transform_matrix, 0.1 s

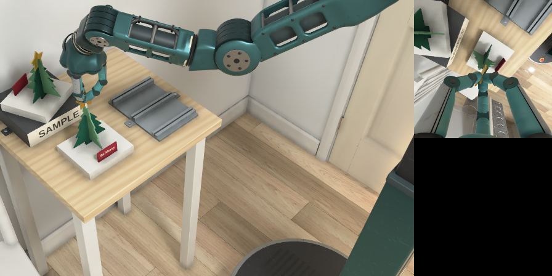R 576 345 182, 6 2 -100, -100 0 -6, 0, tips 0 -11 153, 5 3 151, -5 3 152. Base. Camera -209 861 983, 44 -55 -71, -73 -68 7
matrix: 0.004 -0.998 0.057 0.576 -1.000 -0.002 0.024 0.345 -0.023 -0.057 -0.998 0.182; gripper: 0.000; thumb: 0.000 -0.011 0.153; index: 0.005 0.003 0.151; middle: -0.005 0.003 0.152
base: 0.000 0.000 0.000

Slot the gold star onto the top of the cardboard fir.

matrix: 0.004 -0.998 0.056 0.577 -0.999 -0.001 0.043 0.345 -0.043 -0.056 -0.998 0.177; gripper: 0.008; thumb: 0.000 0.007 0.142; index: -0.012 -0.007 0.138; middle: 0.014 -0.008 0.138
